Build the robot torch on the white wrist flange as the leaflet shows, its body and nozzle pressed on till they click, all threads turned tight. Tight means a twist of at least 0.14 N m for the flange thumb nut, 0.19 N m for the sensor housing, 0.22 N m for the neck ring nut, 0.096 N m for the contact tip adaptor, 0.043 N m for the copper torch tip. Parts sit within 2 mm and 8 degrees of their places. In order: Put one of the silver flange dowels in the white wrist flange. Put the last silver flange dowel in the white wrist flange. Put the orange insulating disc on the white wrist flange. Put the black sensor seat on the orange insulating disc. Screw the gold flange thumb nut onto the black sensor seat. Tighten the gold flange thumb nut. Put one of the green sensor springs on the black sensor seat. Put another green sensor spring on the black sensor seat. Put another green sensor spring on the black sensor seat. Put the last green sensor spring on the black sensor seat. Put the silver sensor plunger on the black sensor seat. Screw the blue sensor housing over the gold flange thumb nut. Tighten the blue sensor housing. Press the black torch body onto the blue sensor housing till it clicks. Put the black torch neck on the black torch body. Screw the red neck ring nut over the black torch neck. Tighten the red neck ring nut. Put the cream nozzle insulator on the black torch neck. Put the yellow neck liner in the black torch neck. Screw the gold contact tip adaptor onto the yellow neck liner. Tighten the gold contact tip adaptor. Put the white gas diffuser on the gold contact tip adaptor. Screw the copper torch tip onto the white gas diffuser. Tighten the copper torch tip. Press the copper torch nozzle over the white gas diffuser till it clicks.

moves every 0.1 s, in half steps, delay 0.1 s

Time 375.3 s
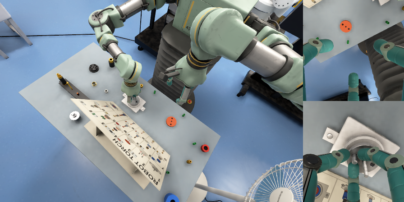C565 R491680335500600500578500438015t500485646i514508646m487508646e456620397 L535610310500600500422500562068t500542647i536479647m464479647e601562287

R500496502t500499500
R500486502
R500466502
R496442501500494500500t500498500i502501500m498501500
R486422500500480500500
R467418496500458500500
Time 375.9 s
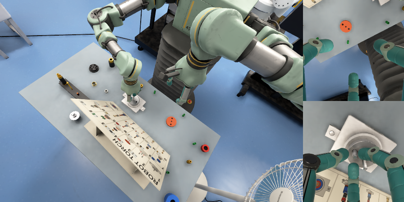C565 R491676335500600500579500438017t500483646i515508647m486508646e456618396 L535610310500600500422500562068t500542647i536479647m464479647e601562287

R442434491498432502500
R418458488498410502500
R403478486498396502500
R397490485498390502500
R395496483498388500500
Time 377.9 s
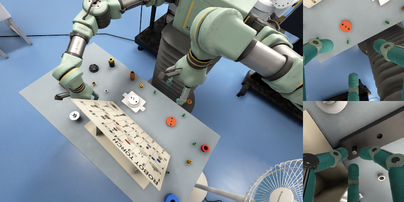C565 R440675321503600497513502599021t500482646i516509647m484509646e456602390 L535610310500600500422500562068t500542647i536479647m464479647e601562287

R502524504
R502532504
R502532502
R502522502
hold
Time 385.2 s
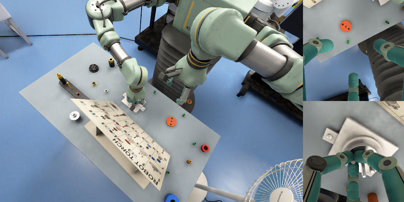C565 R498679329502600501422501562003t500491646i507505646m490505646e459601385 L535610310500600500422500562068t500542647i536479647m464479647e601562287

hold
hold
Rt500504498i495497497m506497497 L506526499500504500500
R500500502t500499500i500500501m501500500 L510554497500506500500
Rt500498500i501501500m499501500 L517590494500510500500
R500494502t500497500i502501500m498501500 L521614493500514500500
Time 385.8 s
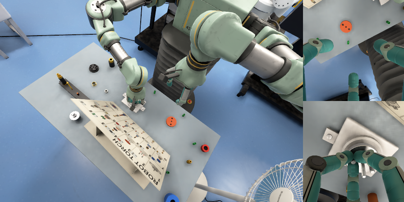C565 R498679329502600501422501562004t500491646i508505646m490505646e460602385 L536613310500600500423500563068t500542647i536479647m464479647e601564286

R502476502t500497500i503502500m497502500 L523630493500516500500
R501450504t500501500i500500499m500500499 L525636493500516500500
R488424514t500492500i508505500m493504500 L525638493500516500500
R469414528t500484500i515508500m486508500 L527640492500516500500
R440432552t500475500i522513500m479513501 L527640492500516500500
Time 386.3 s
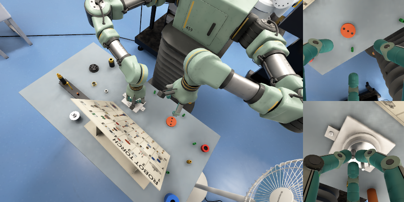C565 R498674329502600501422501563010t500487646i510506646m487507645e459598386 L540637308500600500429500570068t500542647i536479647m464479647e605579282

R415460574500502500500t500479500i520511500m482511501 L525640493500518500500
R395488590 L525638493500516500500
R388504597500502502500 L523634493500516502500
R386512600500502502500 L522622495500514502500
R386516600 L522610495500514500500
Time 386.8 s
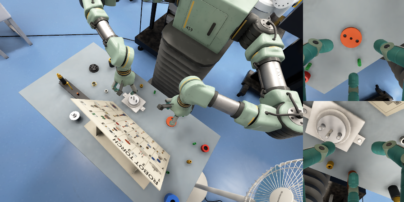C565 R482666342502600501422501563062t500461646i534520646m466520647e449592403 L544664306501600500437500578068t500542647i536479647m464479647e609595280

R386522600500502502500 L518592496500512500500
R386524600 L514574496498510500500
R386526600500502502500 L510548497
R386528600
R388528599500504502500
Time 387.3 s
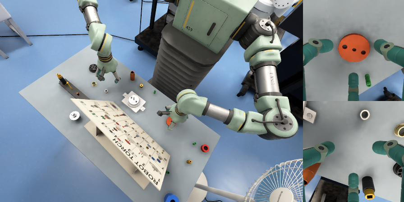C565 R460671361501600500423501564063t500461646i534520646m466520647e443592427 L547682304501600500443500582068t500542647i536479647m464479647e611606280

R390530597 L502500502
R399530590
R409530578
R426528564
R444526550
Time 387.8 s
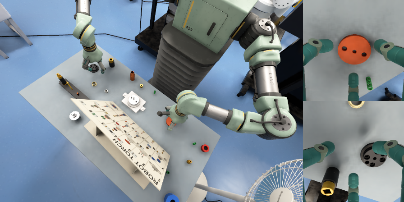C565 R439677379501600500424500565063t500461646i534520646m466520647e442595445 L548683304500600500444500583068t500542647i536479647m464479647e611606280

R466518533
R482510518
hold
hold
hold
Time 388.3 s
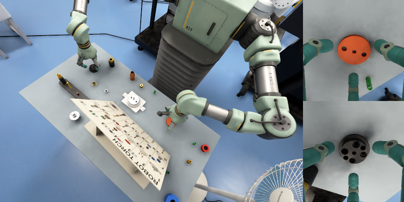C565 R432681385501600500424500565063t500461646i534520646m466520647e443597450 L548683304500600500444500583068t500542647i536479647m464479647e611606280

hold
hold
R504496499
R506496497
hold
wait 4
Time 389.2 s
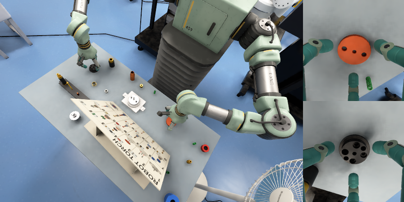C565 R432681385500600500424500565063t500461646i534520646m466520647e443597450 L548683304500600500444500583068t500542647i536479647m464479647e611606280

L502502500
L502506502
L502510502
L502512502
L504512501
L504512501
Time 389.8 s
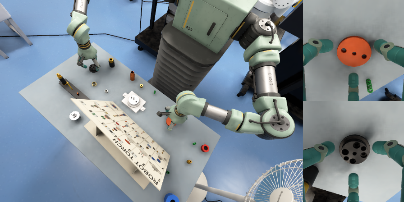C565 R432681385500600500424500565063t500461646i534520646m466520647e443597450 L547685304500600500444500583068t500542647i536479647m464479647e611607281

R502496502498502500500 L504512501
L502512502
L502510500
R502496500500500500500 L502510500
hold
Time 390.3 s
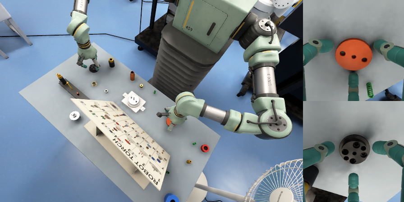C565 R432681385500600500425500566063t500461646i534520646m466520647e443597451 L548687305500600500444500583068t500542647i536479647m464479647e611609281

R502496500500500500500 L502498500
hold
hold
L502498502
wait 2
L502496502t500498500i499501500m502501500
L502494502t500495500i496503500m505502500
L502492500t500495500
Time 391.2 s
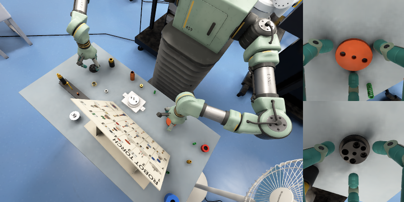C565 R432681385500600500425501566063t500461646i534520646m466520647e443597451 L548687305500600500444501583068t500542647i536479647m464479647e611609281

Lt500495500i495502500m505503500
Lt500495500i495502500m504503500
Lt500495500i495502500m504503500
Lt500495500i496503500m505503500
Lt500499500i496503500m505503500
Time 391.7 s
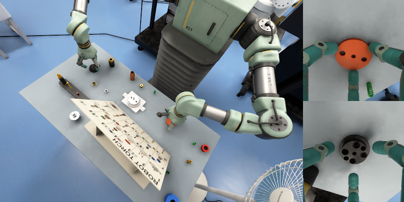C565 R432681385500600500425501566063t500461646i534520646m466520647e443597451 L548687305500600500444500583052t500533647i529483647m470483647e611609281

Lt500497499i497502499m503502499
Lt500493498i492504497m508504497
L502500502m507504497
Lt500493498i493504498m507504498
Li494504499m506504499
Lt500496499i493504498m507504498
Lt500496499i492505498m508505498
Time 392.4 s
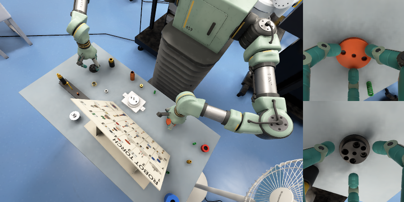C565 R432681385500600500425501566063t500461646i534520646m466520647e443597451 L548686304500600500444500583042t500528645i525486646m474485646e611608281

Lt500495499i491505497m509505497
Lt500494498i490506496m511506496
Lt500493498i489506496m512506496
Lt500492497i488507495m513507495
Lt500491497i487507495m514507495
hold
L502500502
L500484502502494500500
L493464507502488500500
L468444518500472500500
L442434534500456500500
L415434547500442500500
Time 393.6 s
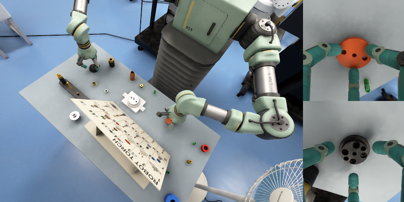C565 R432681385500600500425501566063t500461646i534520646m466520647e443597451 L546683305500600500439500579042t500528646i525486646m474486646e610607281

R502498502 L400438553500434500500
L391444559500430500500
L387450561500430500500
L385454563500428502500
L383458564500428502500
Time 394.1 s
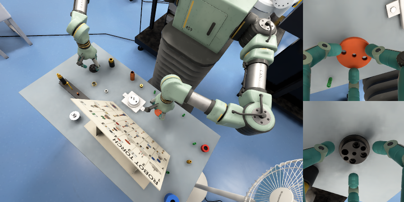C565 R432681385501600500425501566063t500461646i534520646m466520647e443597451 L528672315501600500412500548042t500528646i525486646m474486646e590605284

L383464564498430502500
L385470563498432500500
L395478558500438500500
L408488550500444500500e411518564
L430506539500456502500e434526553
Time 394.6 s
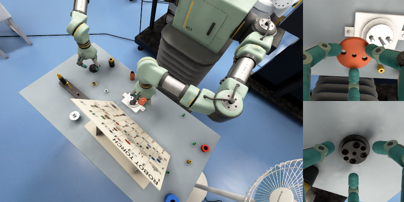C565 R432681385500600500425501566063t500461646i534520646m466520647e443597451 L505665327501600500400501504042t500528646i525486646m474486646e568604295

L453520528500466502500
L476522515500478502500
hold
hold
hold
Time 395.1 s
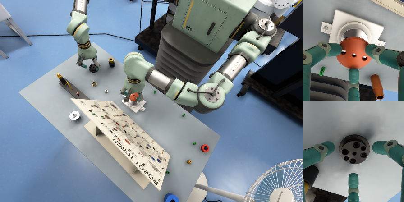C565 R432681385500600500425501566063t500461646i534520646m466520647e443597451 L495668332500600500402500481042t500528646i525486646m474486646e559609302

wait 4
L504496499
hold
hold
hold
L504498501
L504502501
L504506501
L504510501
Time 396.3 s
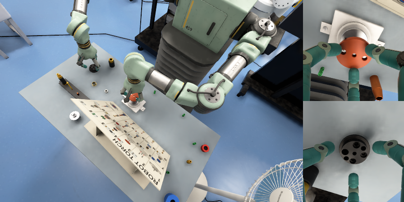C565 R432681385501600500425501566063t500461646i534520646m466520647e443597451 L495668332500600500402500481042t500528646i525486646m474486646e559609302

L504510501
L504512501
L504512499
L502512500
L502512500
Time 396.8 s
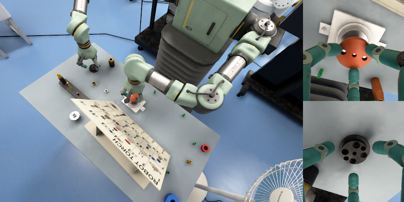C565 R432681385501600500425501566063t500461646i534520646m466520647e443597451 L495671332500600500402500481042t500528646i525486646m474486646e560610302

L502512502
L504512501
L504512501
L504512499
L502512500
